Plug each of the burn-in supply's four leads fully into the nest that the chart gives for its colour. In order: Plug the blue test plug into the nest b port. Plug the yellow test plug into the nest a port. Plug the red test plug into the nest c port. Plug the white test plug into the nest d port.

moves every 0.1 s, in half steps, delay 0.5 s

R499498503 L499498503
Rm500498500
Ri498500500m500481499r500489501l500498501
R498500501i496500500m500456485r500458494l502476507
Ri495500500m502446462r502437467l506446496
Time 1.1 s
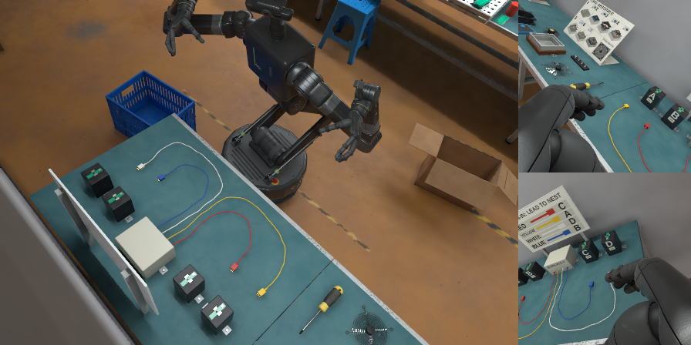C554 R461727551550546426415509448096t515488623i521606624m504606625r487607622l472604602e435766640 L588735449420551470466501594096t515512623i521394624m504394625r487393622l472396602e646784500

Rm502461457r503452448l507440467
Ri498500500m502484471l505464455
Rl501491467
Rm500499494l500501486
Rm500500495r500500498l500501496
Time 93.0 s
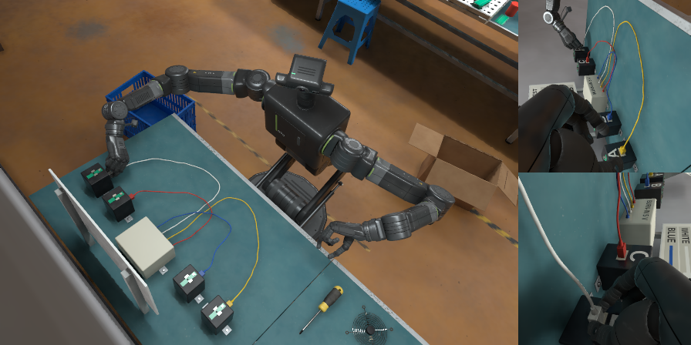C554 R399793447451572451571501430004t517534624i517560625m507545563r490543556l478542551e450764544 L580760364449571451570500429016t515475624i515431625m506457574r490460566l478461559e677754407

R490504495
R492502498497504499500
R496502500497504499500
R498500501
R501500502500504500500
R502500503500504500500
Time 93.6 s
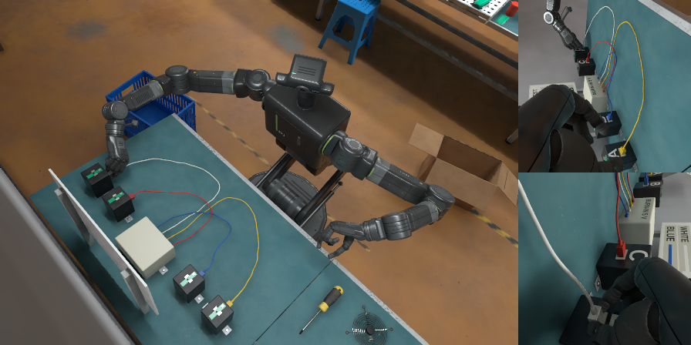C554 R399793446451572451570500429004t517534624i517560625m507545563r490543556l478542551e451765544 L580760364449571451570500429016t515475624i515431625m506457574r490460566l478461559e677754407

R502498503
R502498503
Ri506468483
hold
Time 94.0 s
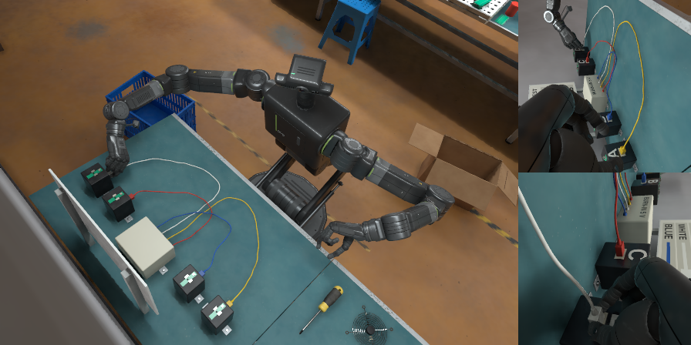C554 R399793447450572451569499428004t516534624i517560625m507545563r490543556l478542551e451765546 L580760364449571451570500429016t515475624i515431625m506457574r490460566l478461559e677754407

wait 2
R501498502t502523491i505475489
Rt501508497i502491497
Rt500499500i500501500
R501496502t500499500i500501500
R504490507t500499500i500501500
R510482512t500498500i500501500e501484516
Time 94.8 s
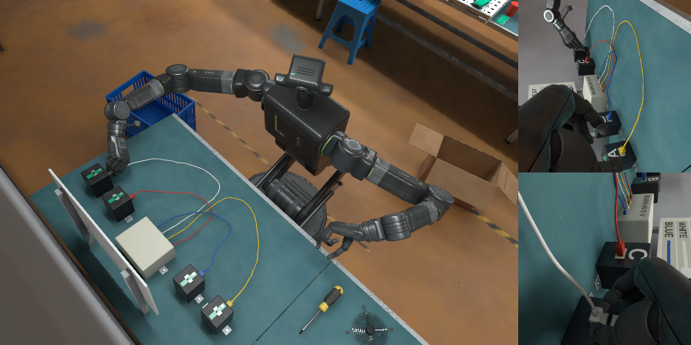C554 R399793447450572452568498427004t515533624i515560625m507545563r490543556l478542551e451765547 L580760364450571451570500429016t515475624i515431625m506457574r490460566l478461559e677754407

R520468520t500495500i499505500m500500502r500499501l500499501
R528454529t500493500i499507499m500499505r500500503l500500503
R542442540i500505499m500499504r500498505l500499504
R551434550499500498500t500498500i500502500m500498505r500499503
R558434558m499500506r501497504l501497504
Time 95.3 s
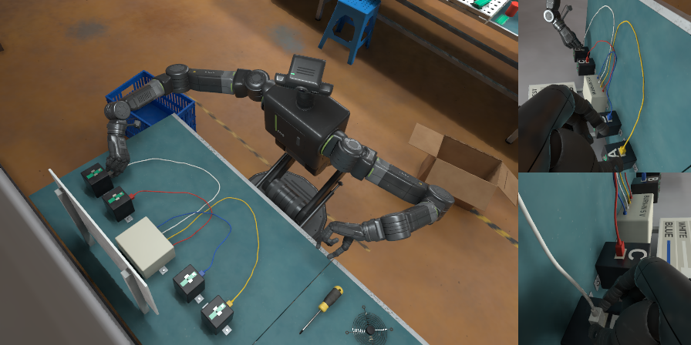C554 R399792447450572452568499427008t515531624i515563626m507545563r490543556l478542551e451764548 L580760364450571451570500429016t515475624i515431625m506457574r490460566l478461559e677754407

R561436561m499500506r500498504l501498503
R558442558r500499503l501499503
R552450552i500499500r500500502
R543458541
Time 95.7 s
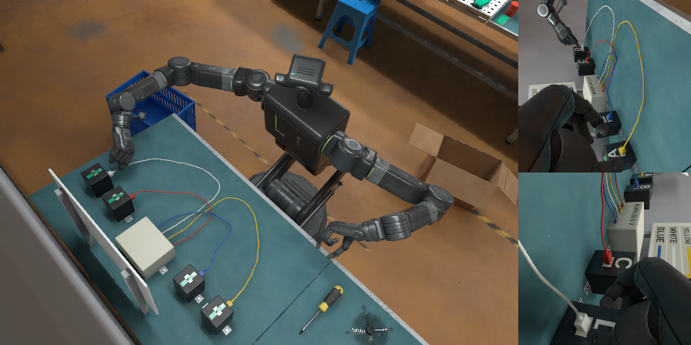C554 R406783454449571452568499427017t515525624i515569625m507544568r490541560l478541555e453759558 L580760364449571451570500429016t515475624i515431625m506457574r490460566l478461559e677754407

R532468532r500501501l500500501
R518482517r500501501
hold
hold
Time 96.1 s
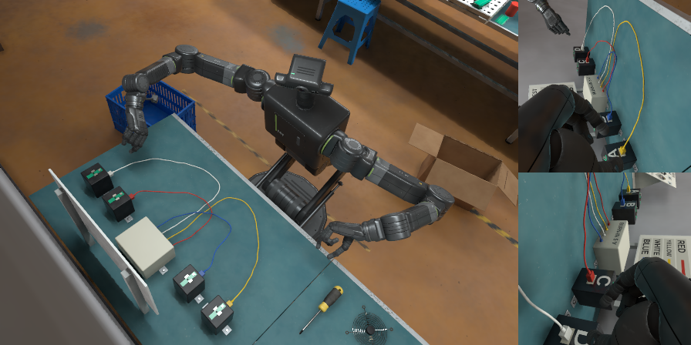C554 R418770465449571451568498427017t515525624i515570626m506543574r490539564l479539559e459755571 L580760364449571451570500429016t515475624i515431625m506457574r490460566l478461559e677754407

hold
R501498502
hold
hold
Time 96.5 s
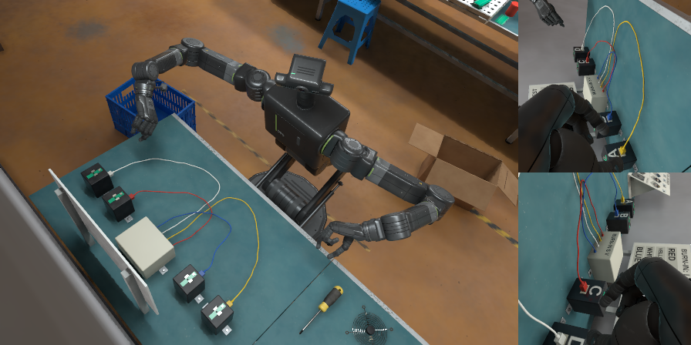C554 R423765471450571451568498427016t515525624i515569626m506543574r490540566l479539560e461753575 L580760364449571451570500429016t515475624i515431625m506457574r490460566l478461559e677754407

hold
hold
hold
hold
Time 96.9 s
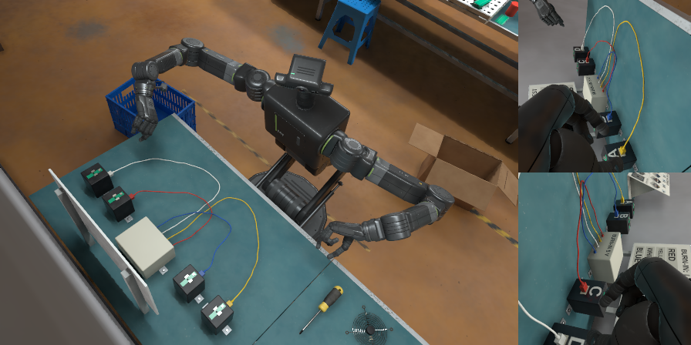C554 R423765471450572451568498427016t515525624i515569626m506543574r490540566l479539560e462753575 L580760364449571451570500429016t515475624i515431625m506457574r490460566l478461559e677754407

hold
hold
hold
hold
